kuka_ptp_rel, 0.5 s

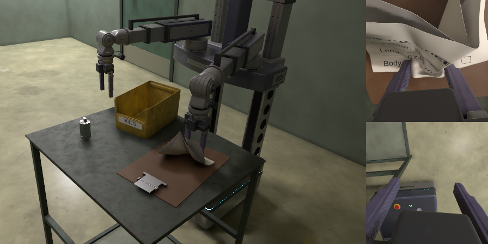R joints 3 79 79 0 -90 7, 608 -202 17, 0 0 -100, -17 -98 0, 80. L joints 19 119 131 0 -90 -11, 665 385 17, 0 0 -100, 14 -99 0, 47. Torso joints 546. Camera 1398 955 623, -67 -57 -47, -68 72 9

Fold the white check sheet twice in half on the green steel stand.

L: PTP_REL {A1 0.03, A2 0.2, A3 0.1, A4 0.02, A5 0.05, A6 -0.03}
L: GRIP(45.4)
SET_torso({t1 19.8})
